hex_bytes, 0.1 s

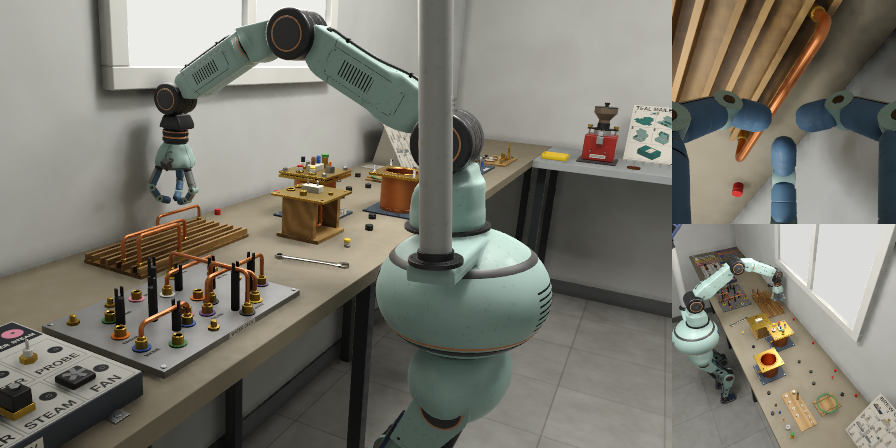R -374 375 1410, -4 100 3, -88 -5 48, 19, tips 0 -18 133, 15 9 132, -15 9 133. Base. Camera 1306, 1 28 96, 100 -5 0

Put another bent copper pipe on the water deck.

8047FD80C83A7F5801DCF800800800800800800800800800800800800
